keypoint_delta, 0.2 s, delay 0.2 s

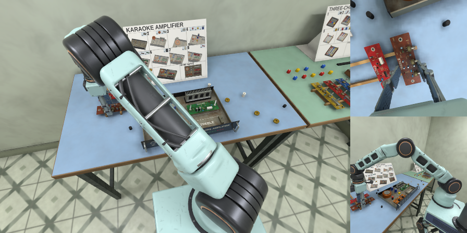R -323 614 506, -1 100 0, 20 0 -98, 53. Base. Camera 644, 0 81 59, 100 0 0

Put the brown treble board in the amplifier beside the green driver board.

R500492500502501490498501510
